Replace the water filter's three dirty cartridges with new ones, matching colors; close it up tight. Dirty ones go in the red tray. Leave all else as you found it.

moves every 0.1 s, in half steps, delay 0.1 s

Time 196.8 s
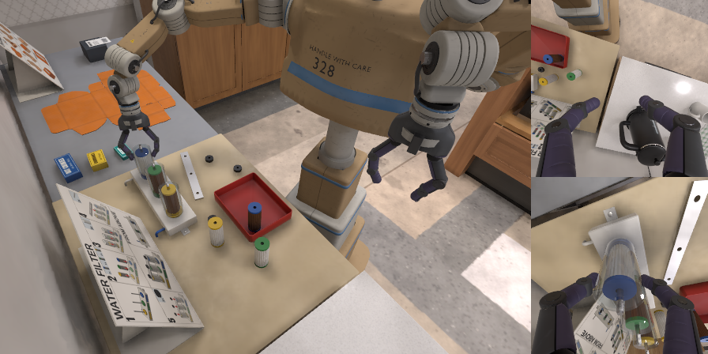C546 R405688449508597475596500529052t500466646i500534646e437591498 L563604344501600500583500444054t500535646i500465647e613533366

R503502500t500518496i500474493
Rt500506499i500491499
Rt500499500i500501500
Rt500497500i500503500
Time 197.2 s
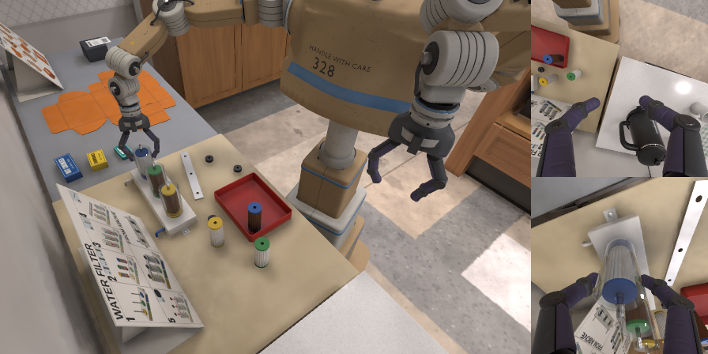C546 R405689448508597475596500529053t500465646i500535646e437592497 L563604344501600500583500444054t500535646i500465647e613533366

Rt500495500i500504500
Rt500490500i500509500
Rt500492500i500507500
Rt500496500i500504500
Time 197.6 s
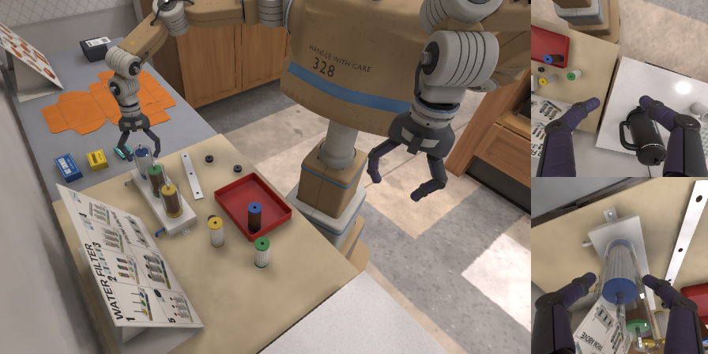C546 R405689448508597475596500529070t500456646i500543647e437592497 L563604344501600500583500444054t500535646i500465647e613533366

hold
R504484502
R506468500
R509444495501498502500
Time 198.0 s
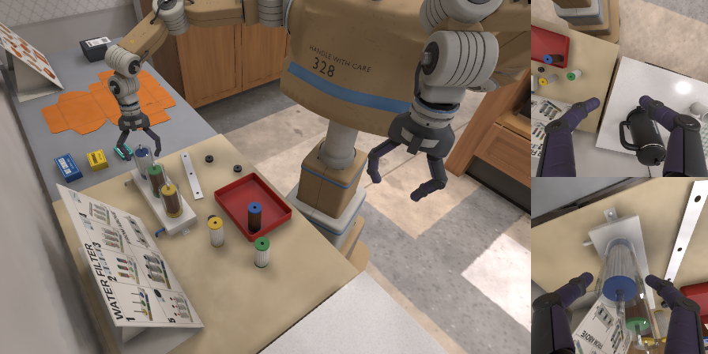C546 R405686448507597475596500529072t500455646i500544647e437590499 L563604344501600500583500444054t500535646i500465647e613533366

R516432484507498502500
R533444462514500504500e499466464
R548468442521500506500
R557494431525500508500
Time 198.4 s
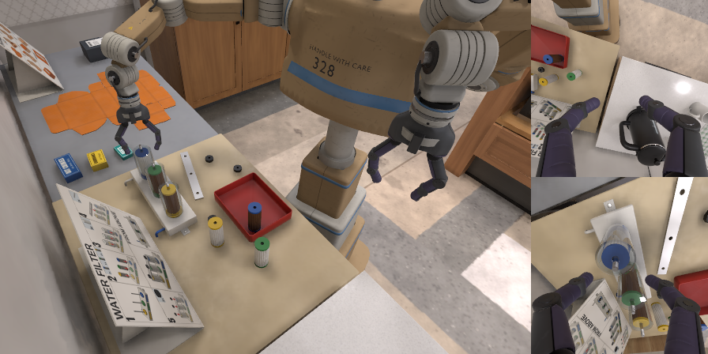C546 R411675441505599484596500529072t500455646i500544646e437584493 L563604344501600500583500444054t500535646i500465647e613533366

R557514428525502508500
R547522444521500506500
R533526464514500504500
R517534486
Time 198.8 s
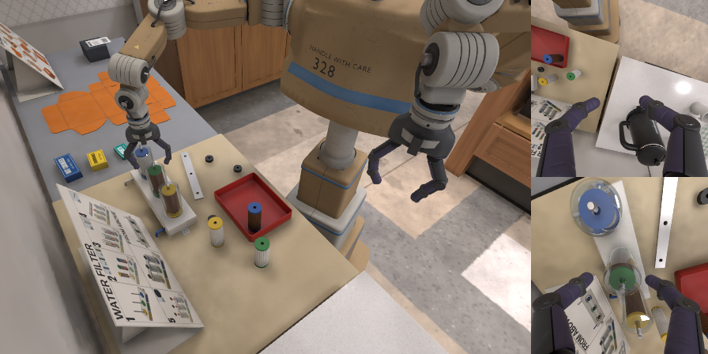C546 R420680429500600499596500529072t500455646i500544646e440586474 L563604344501600500583500444054t500535646i500465647e613533366

R509542498501500502500t500506500i500494500
R504534502t500512500i500488500
R501524502t500512500i500488500
R501510502t500506499i500491499
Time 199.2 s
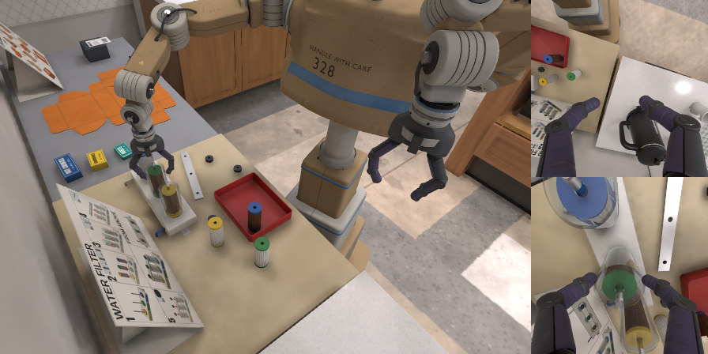C546 R421688428500600500596500529057t500463646i500537647e442590471 L563604344501600500583500444054t500535646i500465647e613533366

R504500502t500511498i500481496
Rt500519495i500469491
Rt500521494i500468490
R503496503t500524494i500467490
R503484503
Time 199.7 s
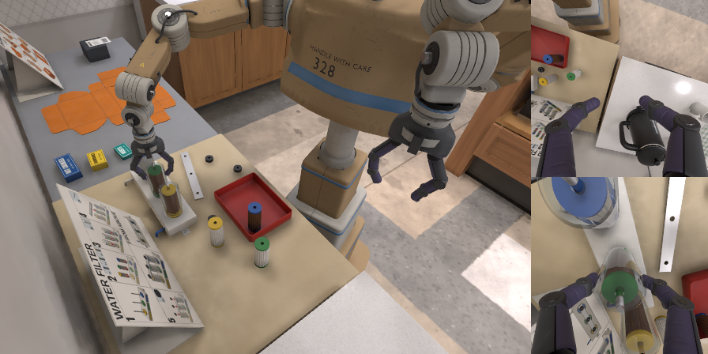C546 R421689428500600500596500529052t500466645i500534646e442591471 L563604344501600500583500444054t500535646i500465647e613533366

R504468502
R503442500i500466489
R503418500
R504406502
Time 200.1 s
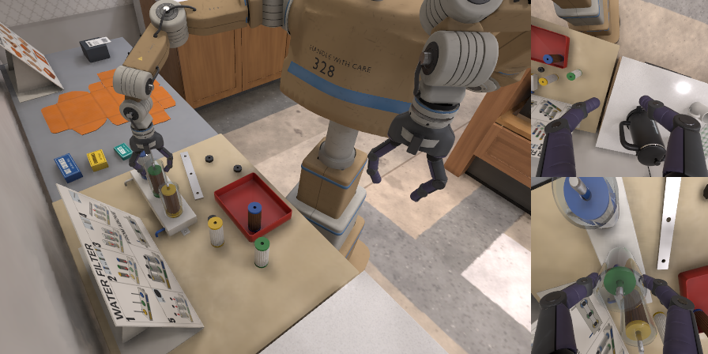C546 R420680428500600500596500529052t500466646i500535646e440585474 L563604344501600500583500444054t500535646i500465647e613533366

R505408503e503440500
R504404502e506436495
R503410500e511438491
R506432500e511452491
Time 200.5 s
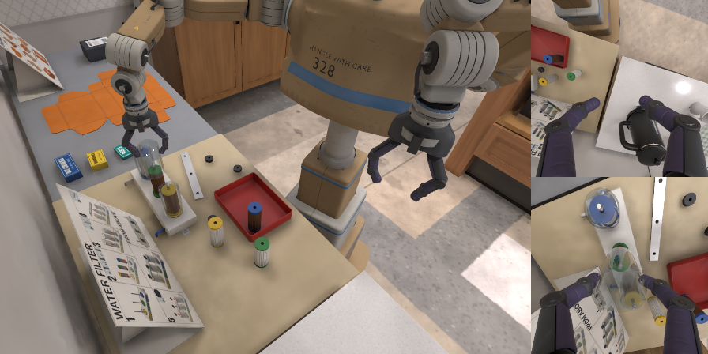C546 R420663428499600499596501529052t500466646i500534646e440575476 L563604344501600500583500444054t500535646i500465647e613533366

R504452502e509468489
R504474502e507486486
R503490500e505496488
hold
